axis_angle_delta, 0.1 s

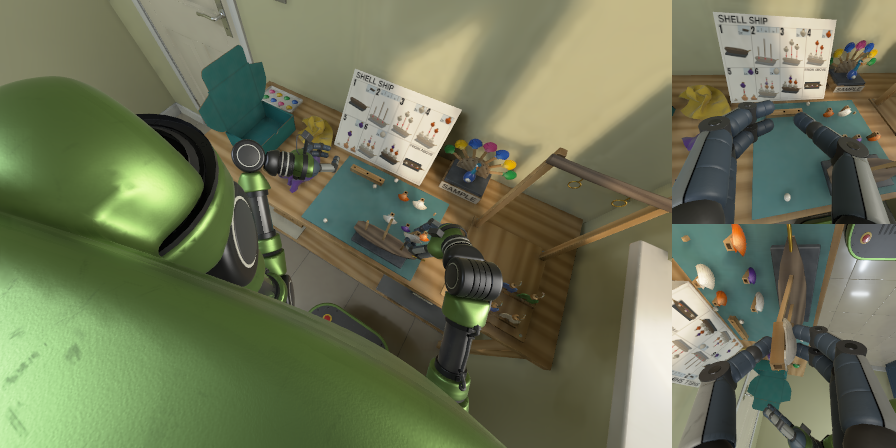R 425 -5 984, 20 51 -84, -97 -1 -23, 18, tips 0 -19 145, 12 17 146, -12 16 147. L 482 316 1064, 88 -15 -46, -17 -99 0, 21, tips 0 20 145, 12 -19 147, -12 -18 147. Base. Camera 84 35 1605, 37 24 -90, 55 -84 0

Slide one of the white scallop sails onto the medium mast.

right position: 0.0 0.0 -0.5; rotation: -0.70 0.71 0.00 2.4; gripper: 0.3; thumb: 0.0 1.1 -0.3; index: 0.0 -1.0 -0.3; middle: 0.0 -1.1 -0.4
left position: 0.0 0.0 0.0; thumb: 0.0 0.0 0.0; index: 0.0 0.0 0.0; middle: 0.0 0.0 0.0
base: 0.0 0.0 0.0
